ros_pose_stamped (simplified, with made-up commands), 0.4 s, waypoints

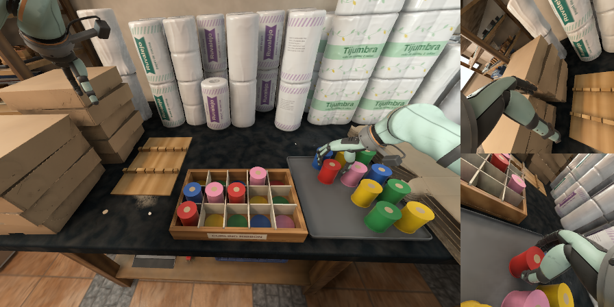R 621 -167 64, 0 0 -100, 44 90 0, 47, tips 13 10 105, 18 70 106, 3 70 105. L 503 453 303, 0 0 -100, -50 -86 0, 81, tips 12 10 103, 18 -89 104, 3 -90 105. Base. Head 14 29. Camera 195 23 449, 73 21 -65, 24 -97 -5
right_pose: {position: {x: 0.6211, y: -0.1670, z: 0.0643}, orientation: {x: -0.227, y: -0.974, z: 0.001, w: 0.001}}
right_gripper: {position: 0.0472}
right_thumb: {thumb_x: 0.0128, thumb_y: 0.0103, thumb_z: 0.1045}
right_index: {index_x: 0.0179, index_y: 0.0699, index_z: 0.1056}
right_middle: {middle_x: 0.0035, middle_y: 0.0702, middle_z: 0.1051}
left_pose: {position: {x: 0.5033, y: 0.4526, z: 0.3027}, orientation: {x: -0.965, y: 0.261, z: 0.003, w: 0.001}}
left_gripper: {position: 0.0806}
left_thumb: {thumb_x: 0.0122, thumb_y: 0.0099, thumb_z: 0.1033}
left_index: {index_x: 0.0177, index_y: -0.0887, index_z: 0.1043}
left_middle: {middle_x: 0.0033, middle_y: -0.0899, middle_z: 0.1054}
base: {forward: 0.0000, left: 0.0000, turn_left: 0.000}
head: {pan: 0.246, tilt: 0.502}

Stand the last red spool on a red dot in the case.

right_pose: {position: {x: 0.6207, y: -0.1671, z: 0.0665}, orientation: {x: -0.227, y: -0.974, z: 0.002, w: 0.001}}
right_gripper: {position: 0.0249}
right_thumb: {thumb_x: 0.0170, thumb_y: 0.0517, thumb_z: 0.0896}
right_index: {index_x: 0.0168, index_y: 0.0402, index_z: 0.0975}
right_middle: {middle_x: 0.0035, middle_y: 0.0541, middle_z: 0.1011}
left_pose: {position: {x: 0.5035, y: 0.4524, z: 0.3026}, orientation: {x: -0.965, y: 0.261, z: 0.003, w: 0.001}}
left_thumb: {thumb_x: 0.0123, thumb_y: 0.0103, thumb_z: 0.1037}
left_index: {index_x: 0.0176, index_y: -0.0890, index_z: 0.1047}
left_middle: {middle_x: 0.0034, middle_y: -0.0901, middle_z: 0.1054}
base: {forward: 0.0000, left: -0.0001, turn_left: 0.000}
